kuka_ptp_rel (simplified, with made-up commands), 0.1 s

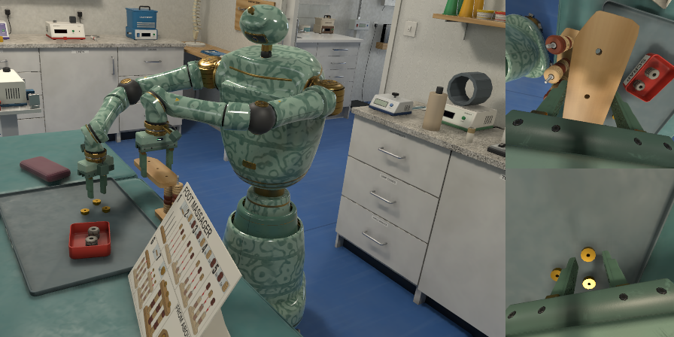R joints 82 45 -87 76 105 -92 -31, 574 -325 746, -1 -2 -100, -100 0 1, 40. L joints 98 -5 -81 57 121 -117 -10, 568 -55 905, -1 -1 -100, 94 -35 -1, 68. Torso joints 236. Base. Camera 1511 901 1463, -78 -51 -37, -57 82 8

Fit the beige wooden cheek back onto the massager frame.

R: PTP_REL {A1 -0.02, A2 0.05, A3 0.02, A4 0.02, A5 -0.01, A6 0.03, A7 -0.04}
L: PTP_REL {A1 0.01, A2 -0.06, A3 -0.01, A4 -0.04, A5 0.00, A6 -0.02, A7 0.03}
L: GRIP(63.0)
